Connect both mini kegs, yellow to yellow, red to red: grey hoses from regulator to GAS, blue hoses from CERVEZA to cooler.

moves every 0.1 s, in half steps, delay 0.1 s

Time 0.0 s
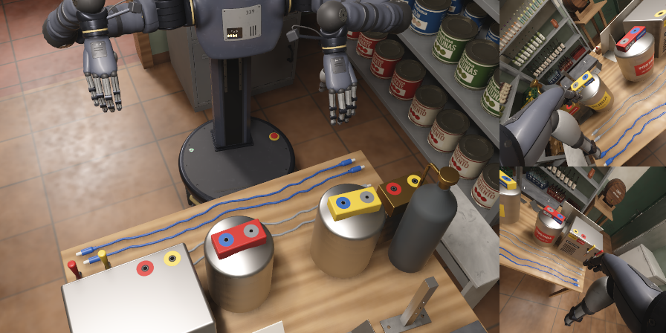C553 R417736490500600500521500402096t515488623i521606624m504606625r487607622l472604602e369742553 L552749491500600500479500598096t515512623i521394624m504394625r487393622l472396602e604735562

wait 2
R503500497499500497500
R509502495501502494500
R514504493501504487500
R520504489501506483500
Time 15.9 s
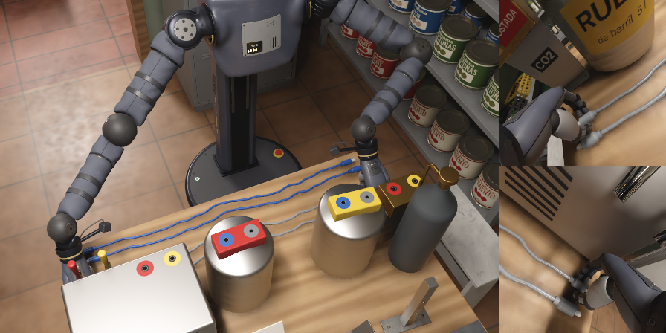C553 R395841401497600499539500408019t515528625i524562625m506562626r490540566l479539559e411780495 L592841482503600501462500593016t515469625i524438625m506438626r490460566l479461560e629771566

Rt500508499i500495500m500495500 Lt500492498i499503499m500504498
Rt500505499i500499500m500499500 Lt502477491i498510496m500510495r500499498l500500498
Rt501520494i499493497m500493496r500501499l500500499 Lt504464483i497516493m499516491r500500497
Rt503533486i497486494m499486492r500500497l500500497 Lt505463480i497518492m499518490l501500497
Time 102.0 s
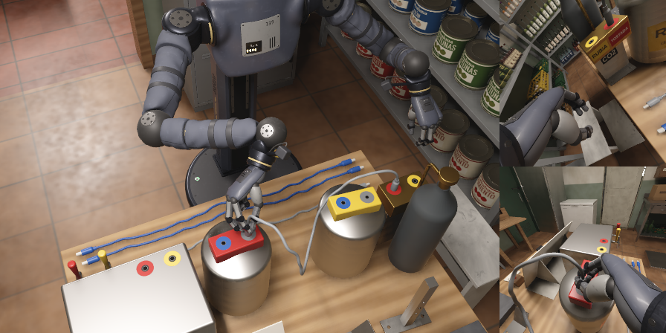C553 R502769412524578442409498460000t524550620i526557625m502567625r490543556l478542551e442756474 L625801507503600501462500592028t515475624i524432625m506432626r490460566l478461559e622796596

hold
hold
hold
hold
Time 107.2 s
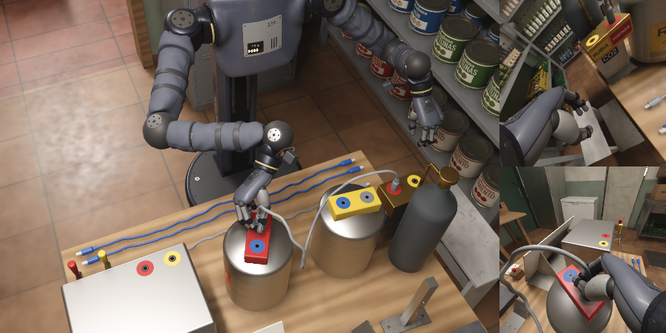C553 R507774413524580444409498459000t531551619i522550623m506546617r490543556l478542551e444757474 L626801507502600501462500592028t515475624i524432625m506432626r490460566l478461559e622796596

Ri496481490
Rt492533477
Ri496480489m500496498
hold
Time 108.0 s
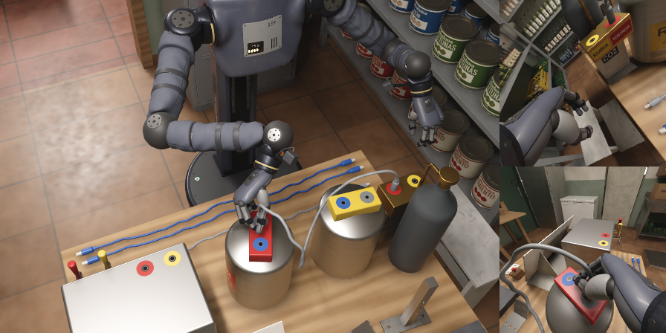C553 R507774413524580444409499459000t532554618i522550623m505541615r490543556l478542551e444757474 L626801507502600501462500592028t515475624i524432625m506432626r490460566l478461559e622796596

hold
Rt492531478i496479489m500499500
hold
hold
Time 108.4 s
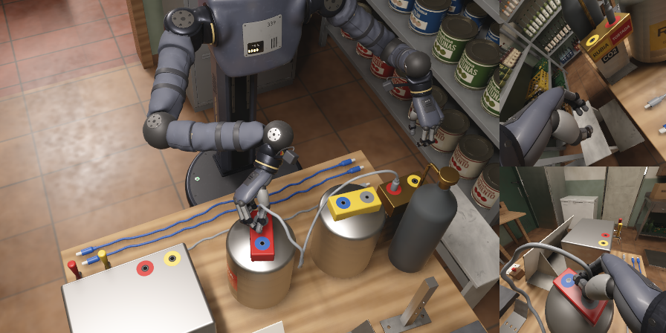C553 R507774414524579444409499459000t532554618i522550624m505540615r490543556l478542551e444757474 L626801507502600501462500592028t515475624i524432625m506432626r490460566l478461559e622796596

Ri496479488m500498499
hold
Rt492531477
hold
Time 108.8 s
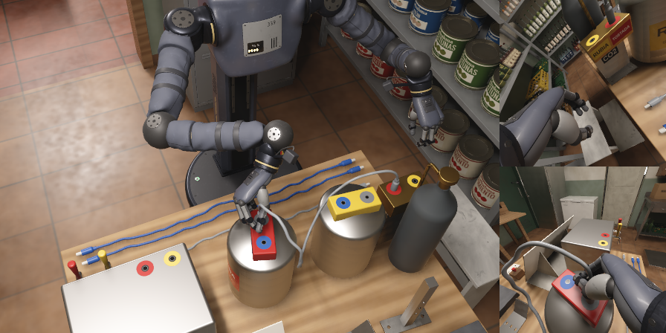C553 R507774414524579444409499459000t532554618i522550624m505538615r490543556l478542551e444757474 L626801507502600501462500592028t515475624i524432625m506432626r490460566l478461559e622796596

hold
hold
Rm500501500
hold
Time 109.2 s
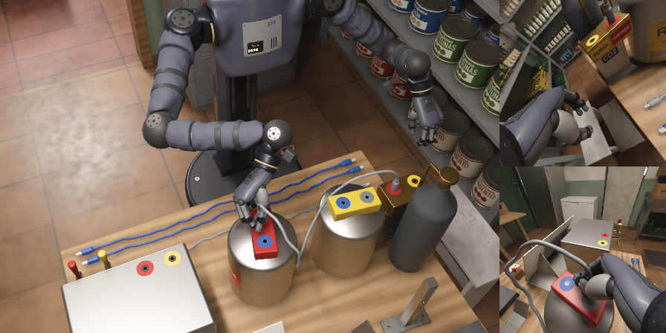C553 R507774414524579444409499459000t531555618i522550624m505538614r490543556l478542551e444757475 L626801507502600501462500592028t515475624i524432625m506432626r490460566l478461559e622796596

hold
Ri496479488
hold
hold
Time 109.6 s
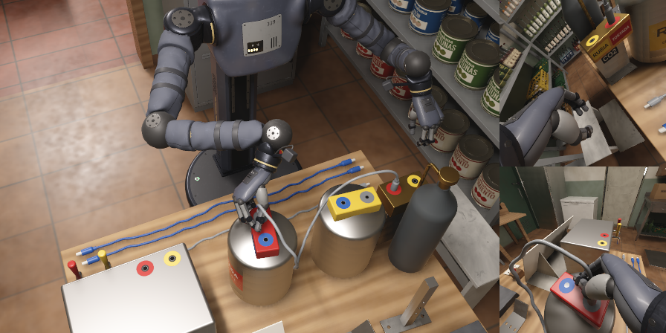C553 R506774415524579444409498459000t531555618i522550624m505539615r490543556l478542551e444758475 L626801507502600501462500592028t515475624i524432625m506432626r490460566l478461559e622796596

hold
hold
hold
hold
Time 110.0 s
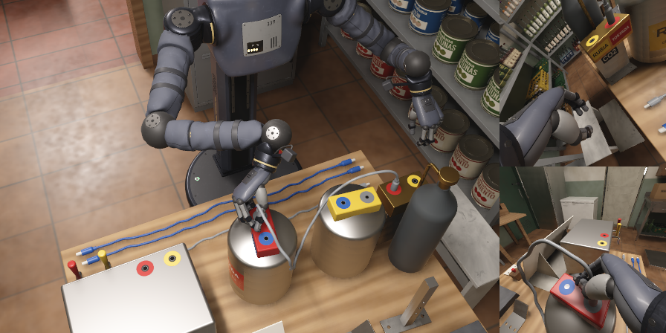C553 R506774415524579443409498459000t531555618i522550624m505539615r490543556l478542551e443758475 L626801507502600501462500592028t515475624i524432625m506432626r490460566l478461559e622796596

R489502491t495530478
R494500495t494524485i497485492m500504503r500500501l500500501
R495498496t489498500i501503499m501519508r500499502l501498503e496488498
R497496497t485471506i502516501m501526509r500499505l501497505e494490499
R496494498t484464506i502519501m501528507r500498508l500499504
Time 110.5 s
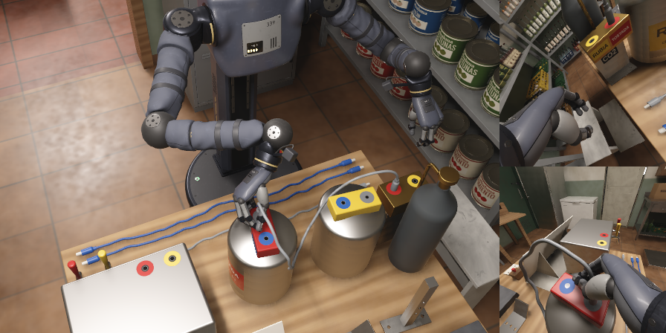C553 R506774415524579444409499459000t532552618i523551623m505549619r490542558l478540553e444757474 L626801507502600501462500592028t515475624i524432625m506432626r490460566l478461559e622796596

R500498500t482462506i502521503m501526505l500499503
Rt492482501i500512501m501521502r500499505
Rt497496500m500506500r500500502l501500502
Rt500503500m500497500l501500502
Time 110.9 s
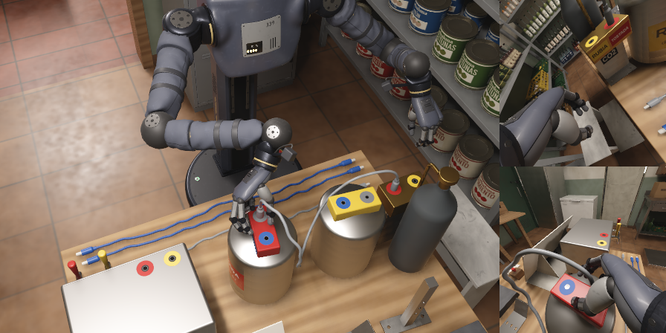C553 R506773415525579444409500459046t514516624i524573625m507580625r490540566l478539557e444756474 L625801507502600501462500592028t515475624i524432625m506432626r490460566l478461559e622796596

R500498500
Rl500500502
R500500500m500498500l500500501
Rm500499500
hold
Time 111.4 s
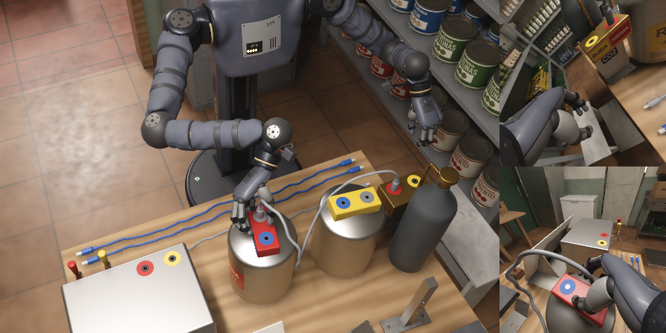C553 R507773415525579445409500459040t514519624i524574625m506575625r490540566l479539559e444756474 L626801507502600501462500592028t515475624i524432625m506432626r490460566l478461559e622796596

R499496502
R503478512498500499500
R505456528498496499500
R497448551500486500500e470462499
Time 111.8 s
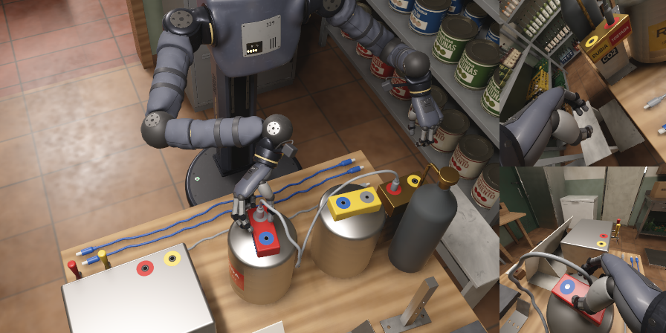C553 R507770417526579444409500458040t514519624i524574625m506574625r490540566l479539559e444756474 L626801507502600501462500592028t515475624i524432625m506432626r490460566l478461559e622796596

R485452568502478501500e444450503
R474466563505470502500e432454509
R471480546508466506500e425460515
R473488530510464507500e433474518
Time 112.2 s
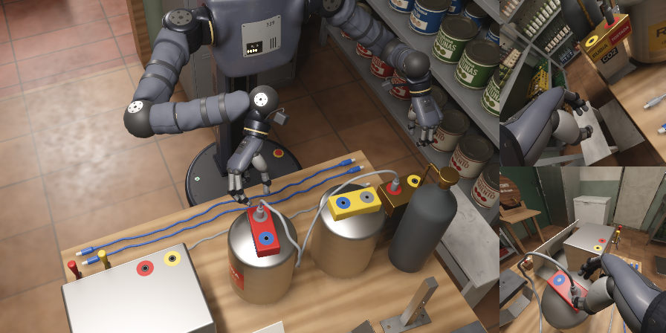C553 R504761430534580451418500443040t514519624i524574625m506574625r490540566l479539559e435747475 L625801507502600501462500592028t515475624i524432625m506432626r490460566l478461559e622796596

R477492522508464506500e439488519
R477496518507464508500e443498520
R477496512507464510500e449498521
R479496508507464510500e453498521
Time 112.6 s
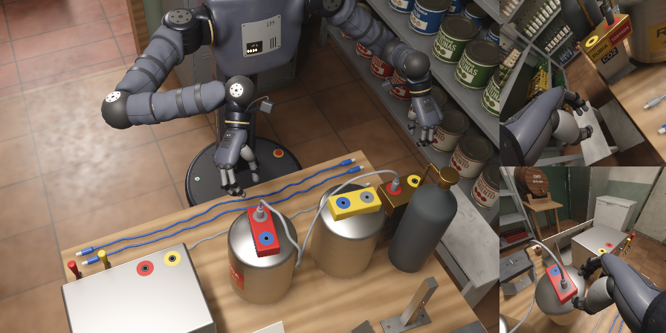C553 R499760435541585466436500423040t514519624i524574625m506574625r490540566l479539559e421743479 L626801507502600501462500592028t515475624i524432625m506432626r490460566l478461559e622796596

R481498507507464510500e455496522
R483498503507466510500
R484498502505466509500
R485500500505464509500
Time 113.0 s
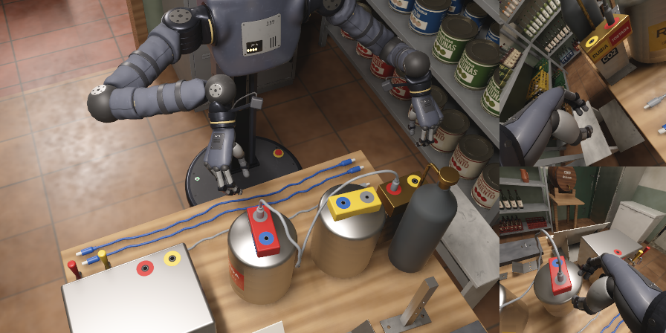C553 R495759437541589481459500409040t514519624i524574625m506574625r490540566l479539559e412743484 L626801507502600501462500592028t515475624i524432625m506432626r490460566l478461559e622795596

R484498497504464511500
R484498497502466510500
R488500497500466509500
R489500495500464511500
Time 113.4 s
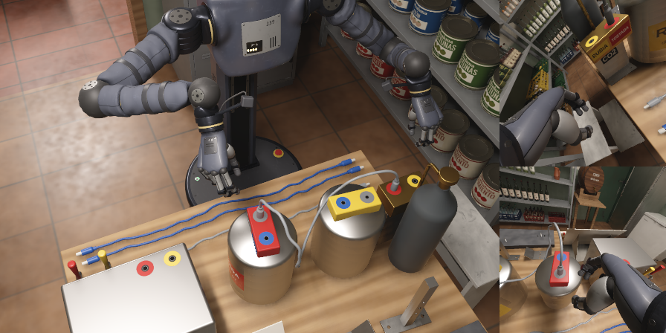C553 R492759437538592494484500401040t514519624i524574625m506574625r490540566l479539559e405743488 L626801507502600501462500592028t515475624i524432625m506432626r490460566l478461559e622795596

R489500495500464511500
R488502492500464511500
R490502493500464511500
R491502491500466511500
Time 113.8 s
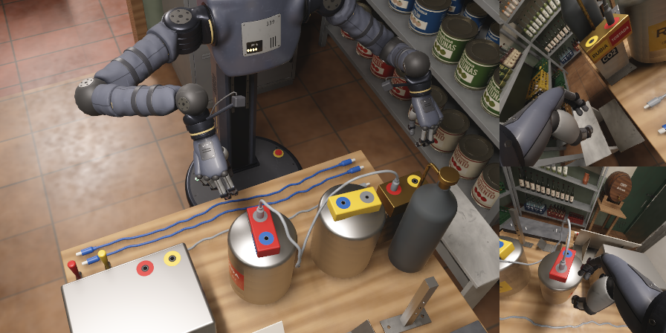C553 R489760436530595503512500401040t514519624i524574625m506574625r490540566l479539559e403743490 L626801507502600501462500592028t515475624i524432625m506432626r490460566l478461559e622795596

R491502491498466510500
R493502490496464509500
R493502490496464509500
R493502490496464509500
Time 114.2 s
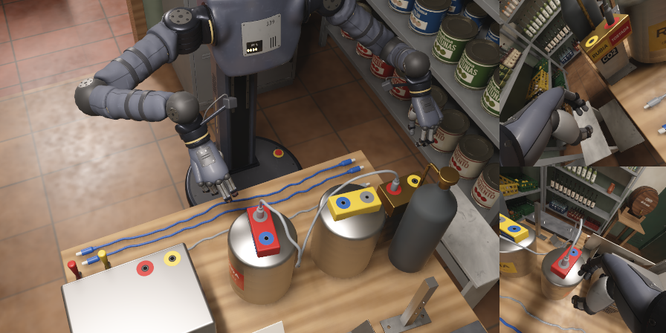C553 R487760434521597509537500407040t514519624i524574625m506574625r490540566l479539559e402743491 L626801507502600501462500592028t515475624i524432625m506432626r490460566l478461559e622795596

R494502489494464508500
R495504487494464508500
R495504487494464508500
R495504487494466508500
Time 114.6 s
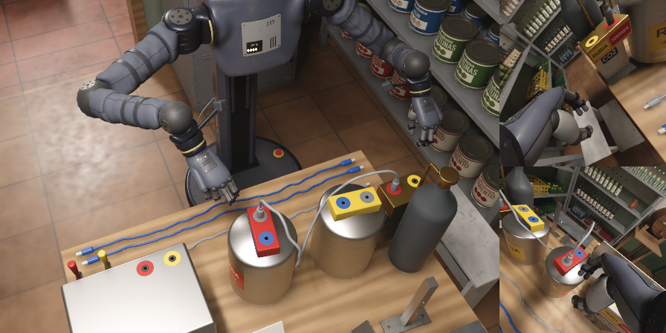C553 R485761432512599510561500421040t514519624i524574625m506574625r490540566l479539559e404744489 L626801507502600501462500592028t515475624i524432625m506432626r490460566l478461559e622795596

R497504488492466507500
R498504486493464506500
R496506485493464506500
R498506484491464505500
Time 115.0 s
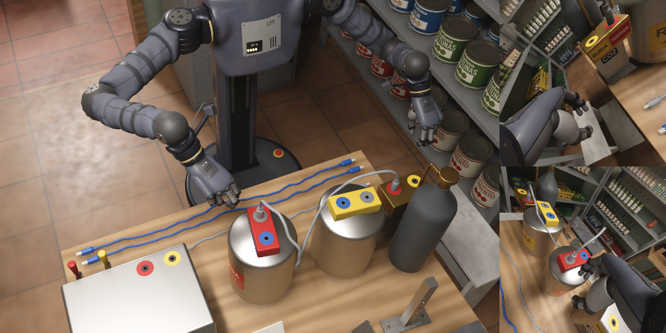C553 R484762428505600507580500440040t514519624i524574625m506574625r490540566l479539559e407745487 L626801507502600501462500592028t515475624i524432625m506432626r490460566l478461559e622795596

R499504482491464505500
R501504483491464505500
R502506481491464505500
R503508479490464502500
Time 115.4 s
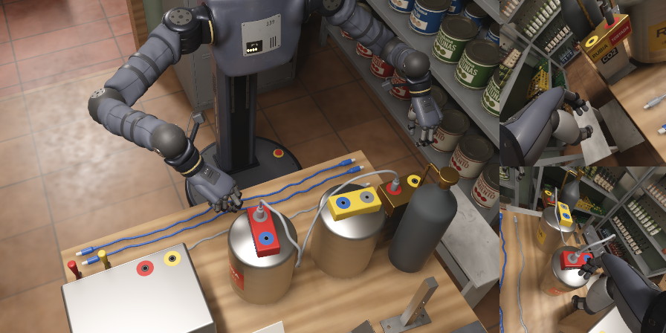C553 R484763424500600501593500463040t514519624i524574625m506574625r490540566l479539559e411745484 L626801507502600501462500592028t515475624i524432625m506432626r490460566l478461559e622795596

R504506477491464500500
R506508476493464501500
R509508475493464501500
R512510473491464500500
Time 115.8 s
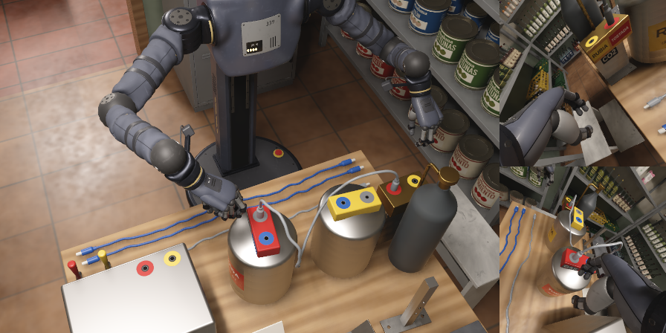C553 R485765419500600496600500490040t514519624i524574625m506574625r490540566l479539559e418746481 L625801507502600501462500592028t515475624i524432625m506432626r490460566l478461559e622795596

R516510470491466500500
R518512469493470501500
R519512471496476500500
R518508480497484501500
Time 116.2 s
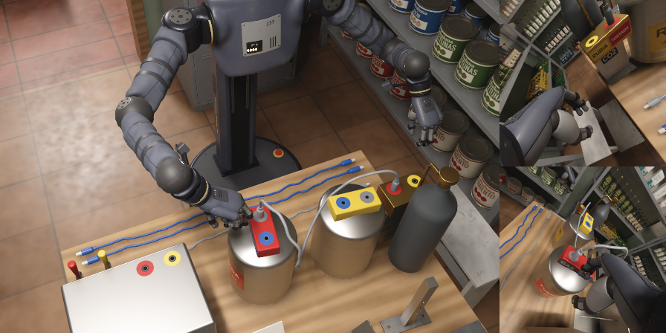C553 R489767412501600490599500514040t514519624i524574625m506574625r490540566l479539559e430745476 L626801507502600501462500592028t515475624i524432625m506432626r490460566l478461559e622795596

R511506490499492502500
R504502495500496500500
hold
hold
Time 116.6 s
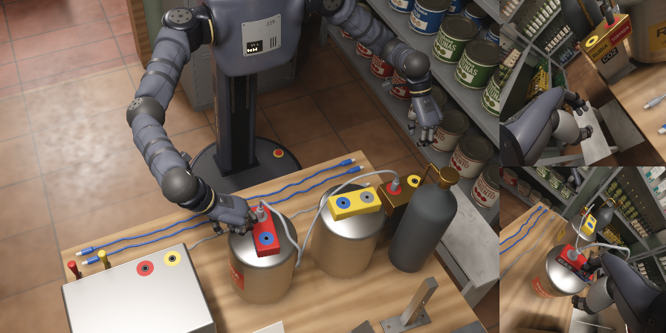C553 R491768410502600490598500520040t514519624i524574625m506574625r490540566l479539559e437743474 L626801507502600501462500592028t515475624i524432625m506432626r490460566l478461559e622795596

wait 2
Rt500497501i500505501m500502500r500500501
Rt500488502i499515502m500510501r500498512l501499504
Rt500477501i498523501m499521502r498509538l501501526
Rt501474498i497522498m498527500r496541553l497524546
